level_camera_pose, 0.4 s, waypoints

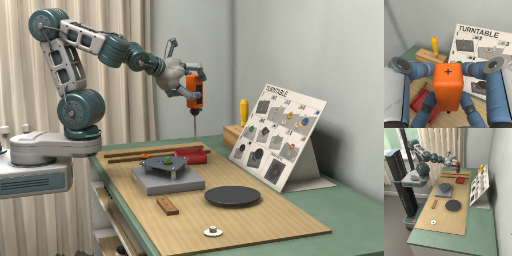R -1 285 1969, 66 43 62, 26 64 -72, 59, tips 0 -38 156, 39 0 157, 0 40 157, -38 0 157. Base. Camera 578, 0 21 98, 100 2 0
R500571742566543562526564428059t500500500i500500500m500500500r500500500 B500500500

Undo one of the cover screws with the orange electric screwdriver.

R493572719556543571536565433044t500519493i469501487m501468487r530501487
